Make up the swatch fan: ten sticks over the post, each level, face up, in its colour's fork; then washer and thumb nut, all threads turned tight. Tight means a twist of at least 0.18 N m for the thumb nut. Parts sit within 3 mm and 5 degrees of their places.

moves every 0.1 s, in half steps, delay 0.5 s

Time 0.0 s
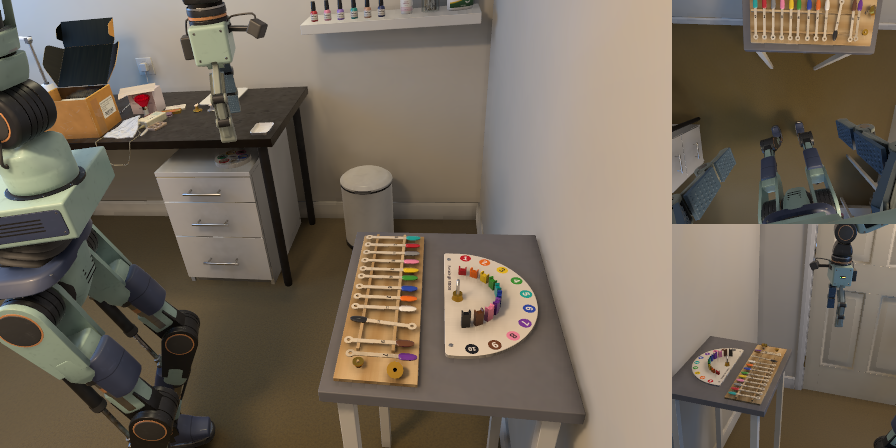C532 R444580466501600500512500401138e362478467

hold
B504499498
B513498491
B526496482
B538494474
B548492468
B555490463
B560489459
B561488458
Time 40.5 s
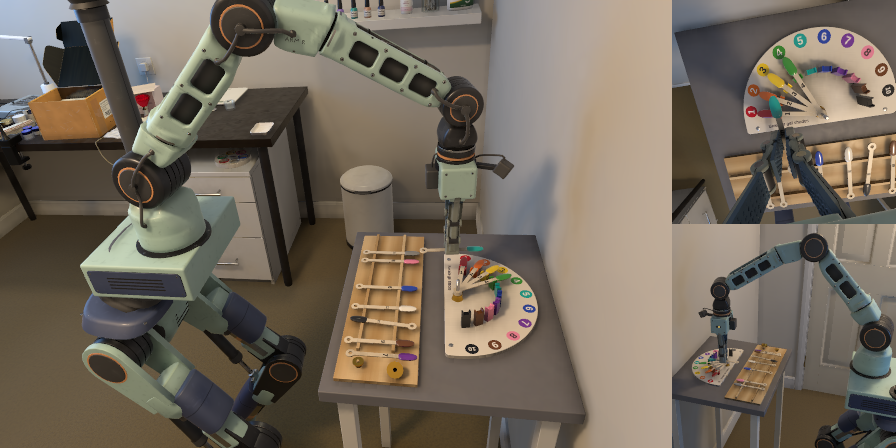C532 R545640441500600500495500400007e466533439

R504512495
hold
hold
R500500500
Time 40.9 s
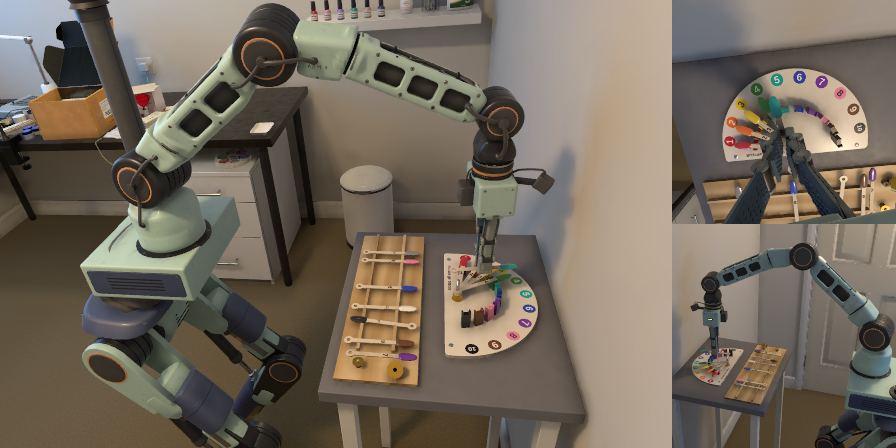C532 R555642428500600500499500400007e473542434

hold
R500502500
R500504500
R500506500
R500508500
R500514500500498500500
R502518499500494500500
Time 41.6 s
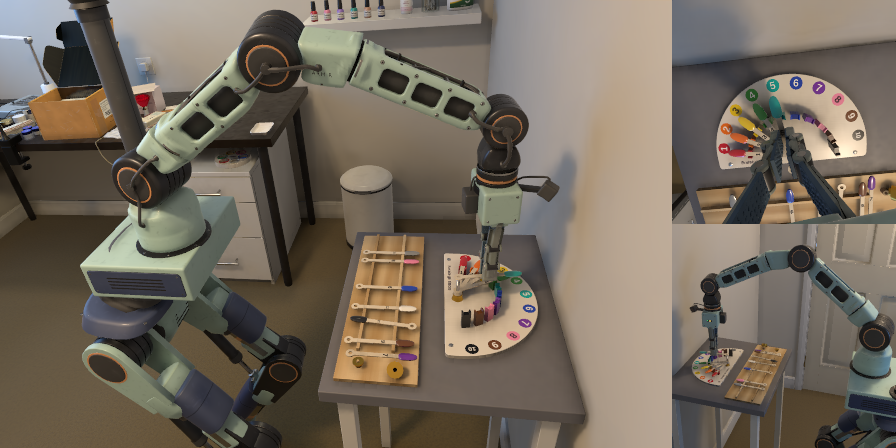C532 R556644427501600500499500400007e473542434

R502518499500498500500
R500510500500508500500
hold
R500502500500494500500
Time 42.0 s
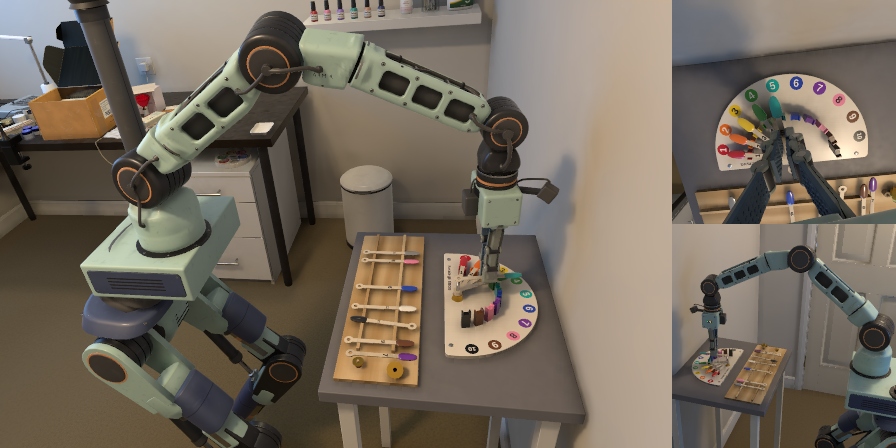C532 R556645427501600500499500400007e474543434

R498502501
R497502500500506500500
R498500501499510498500
R500504500500502500500
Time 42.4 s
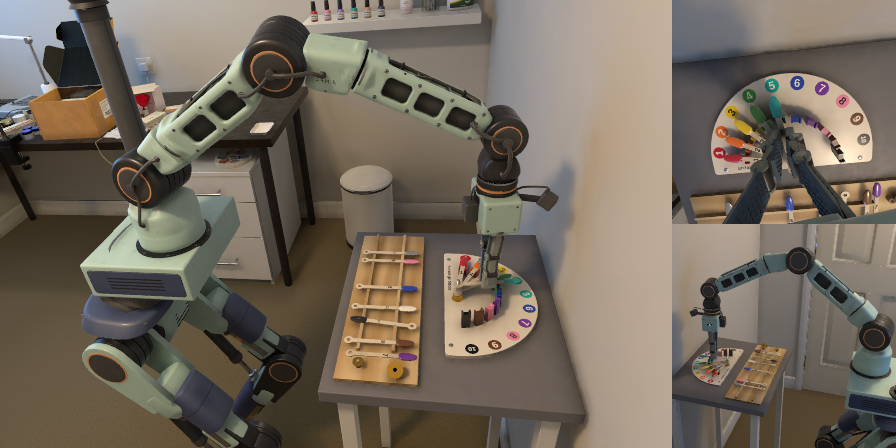C532 R556648427500600500497500400007e475544434

R501504502501496502500
hold
hold
R500502500
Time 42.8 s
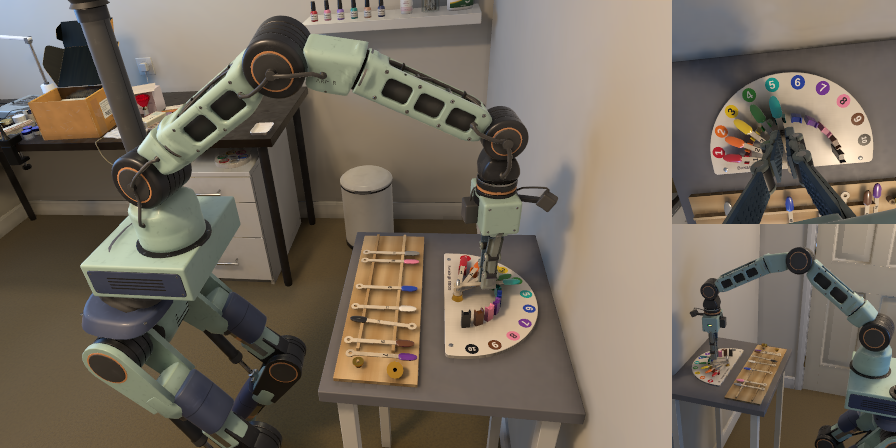C532 R555648427500600500497500400007e474544434

R500506500
R500508500
R500508500499498498510
R500504500499498498507
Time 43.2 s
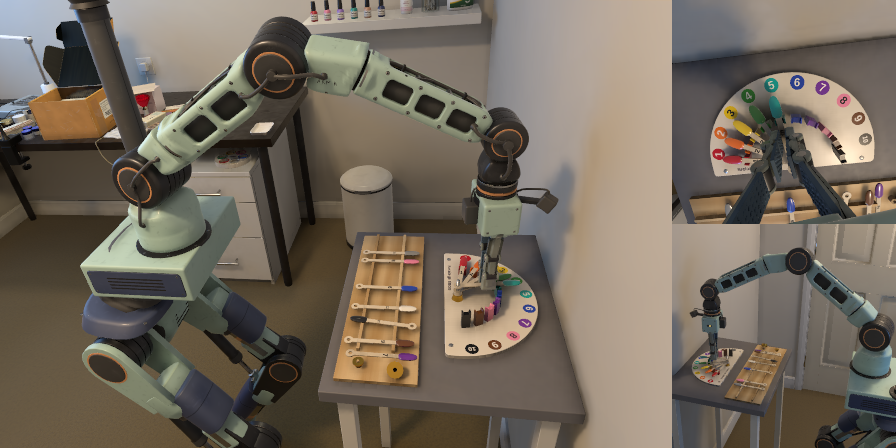C532 R556649427500600500498500400007e475545434

R500500500500500500500
hold
R500498500
R500486500
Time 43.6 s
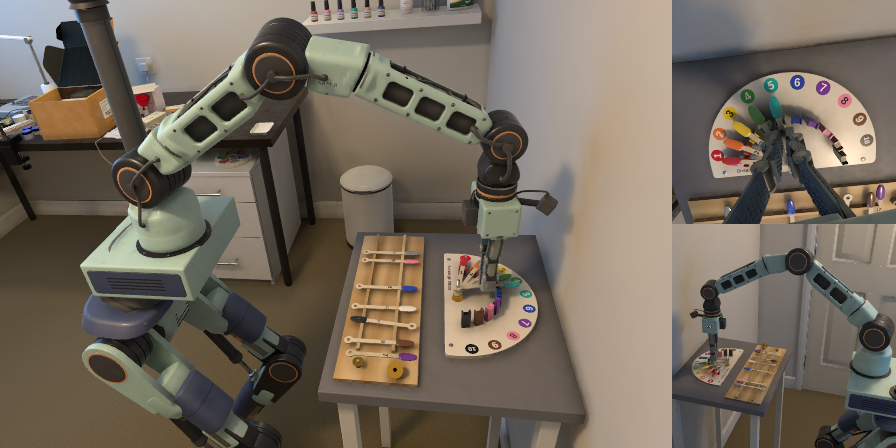C532 R556650427500600500499500400009e475545434

R497472500
R478458504500502500500
R453452510500506500500
R426464515500508500500
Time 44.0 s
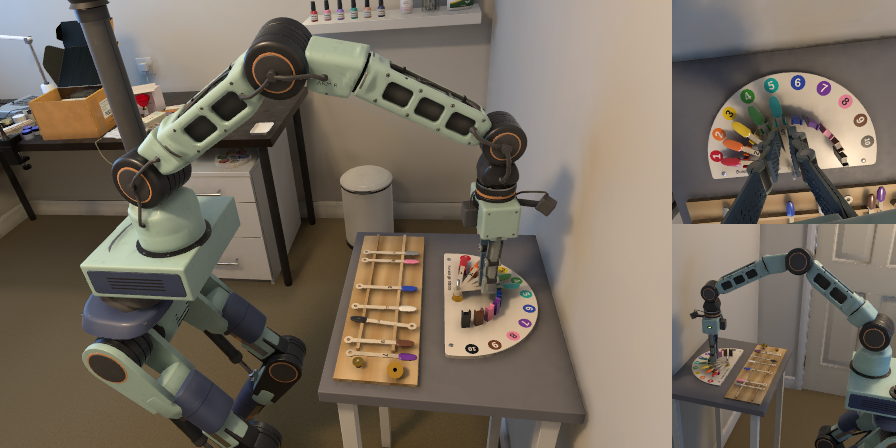C532 R556650427500600500499500400014e475545434

R404486518501508502500
R397498519501510502500
R393500520500510500500
R394500521501510502500
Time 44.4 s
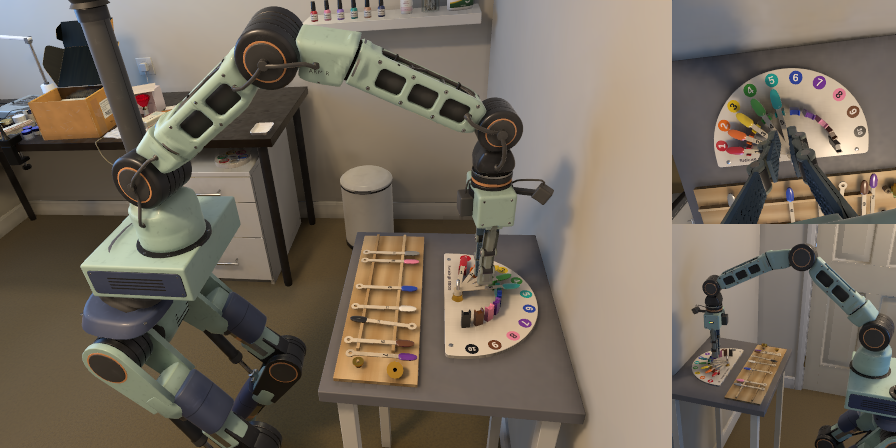C532 R551642428501600500497500400014e470538435

R400506519501510502500
R419526515501508502500
R444542512500506503500
R470544507
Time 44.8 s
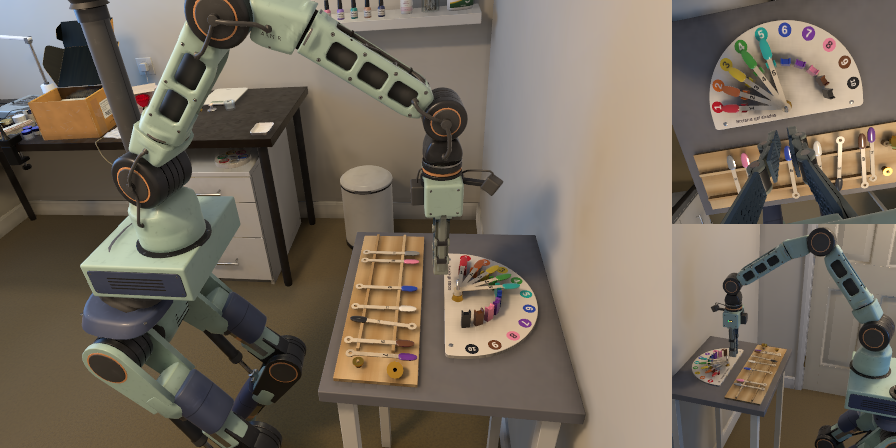C532 R529640432502600500490500401014e454523438

R490532503
R497518500
hold
hold
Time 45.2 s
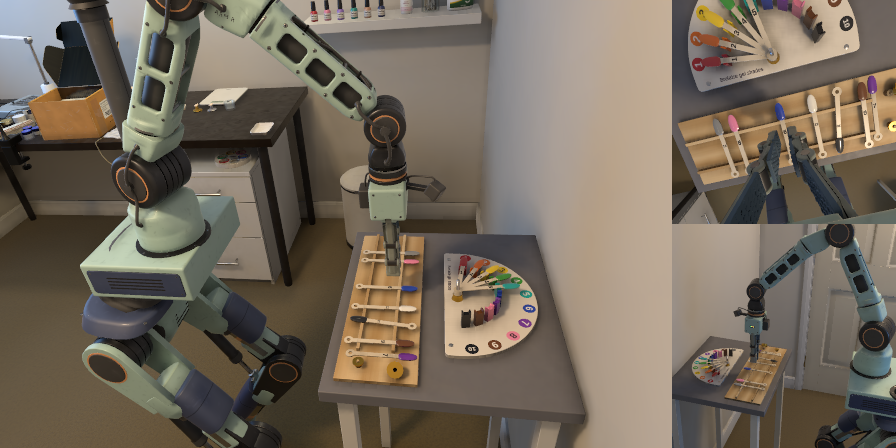C532 R511645436501600500483500401014e445517441

hold
R502508499
R502516499
R501518502
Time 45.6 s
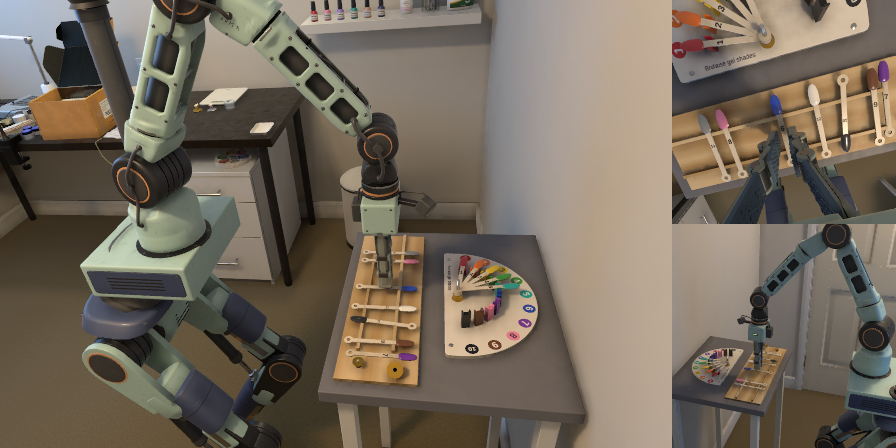C532 R509650436501600500483500401014e447518441

R501514502
R500510500
R500506500
hold
hold
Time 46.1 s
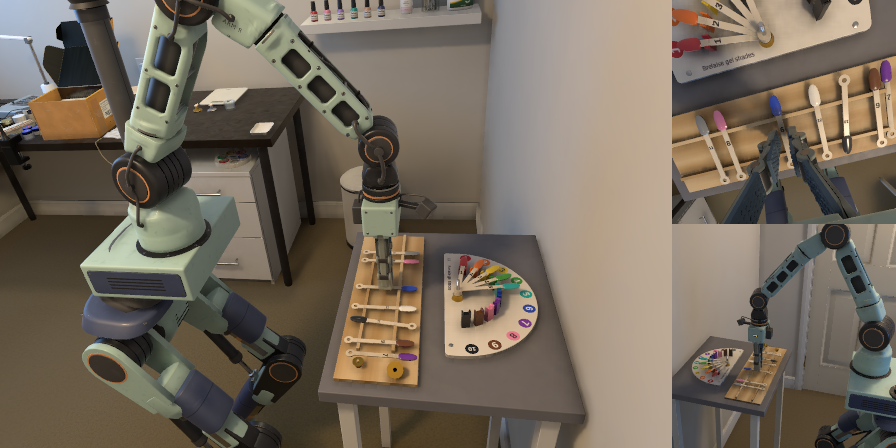C532 R510652436500600500483500401014e449519440

R500500500501502502486
hold
R500500500500500500500
hold
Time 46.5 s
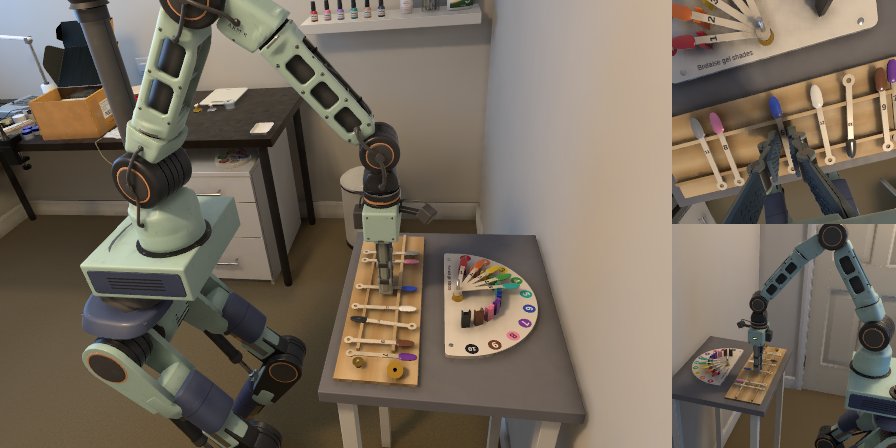C532 R510654436501600500483500401014e450520440

hold
hold
R500498500
R500488500
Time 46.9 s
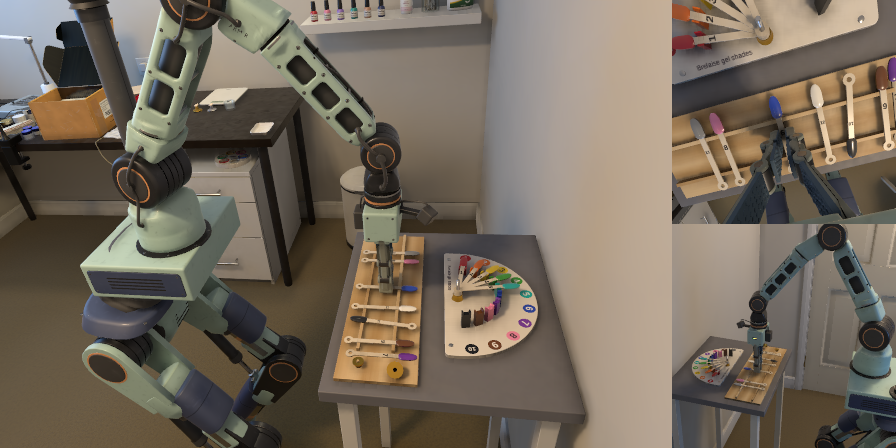C532 R510654436500600500483500402007e450520440

R502474499
R509450496
R522434493500502500500
R554448485500506500500e504504489
